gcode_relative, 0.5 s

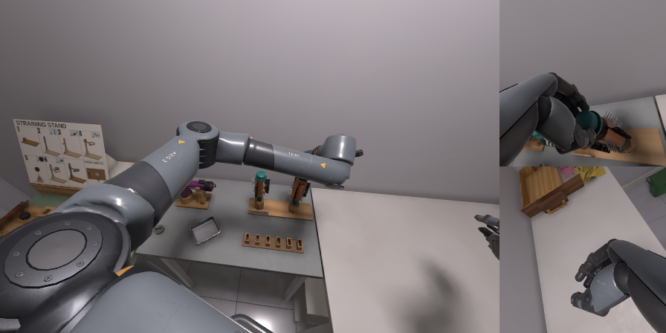R 576 -396 341, 79 31 -54, -8 -81 -58, 17, tips 17 30 124, 25 64 124, 6 63 124, -13 40 66. L 626 55 267, 0 0 -100, -67 -74 0, 28, tips 17 -25 123, 26 -70 124, 6 -70 125, -13 -42 57. Base. Camera 123 36 755, 64 32 -70, 44 -90 0

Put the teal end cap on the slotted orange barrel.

T1 G91 G1 X0.0 Y0.0 Z0.0 A0.0 B0.0 C0.0 S17.3
T2 G91 G1 X-0.2 Y0.4 Z-11.7 A0.0 B0.0 C0.0 S13.3
